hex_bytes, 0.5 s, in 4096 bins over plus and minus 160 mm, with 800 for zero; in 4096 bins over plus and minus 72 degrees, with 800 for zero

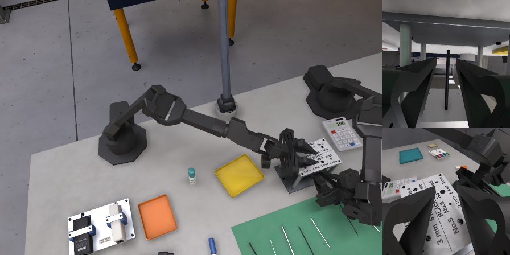R 342 738 384, 93 37 -10, -11 0 -99, 29. L 390 851 374, -33 40 86, -94 -1 -35, 26. Camera 905, -6 82 58, 100 7 0

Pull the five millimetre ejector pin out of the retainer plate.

8008008008008008008F77F582B8D68087E67DBFF6
